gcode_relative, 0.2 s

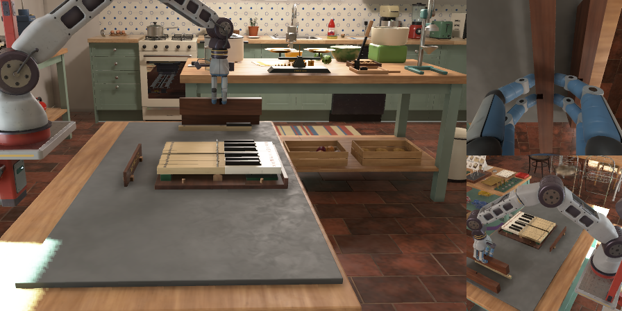R 878 308 946, -1 0 -100, -1 100 0, 21, tips 18 -18 146, 18 19 146, -18 19 146, -18 -18 146. Base. Camera 866 -1403 1286, 4 95 -31, 100 -4 1

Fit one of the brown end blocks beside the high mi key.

G91 G1 X-0.6 Y-45.9 Z2.2 A0.0 B0.0 C0.0 S6.4
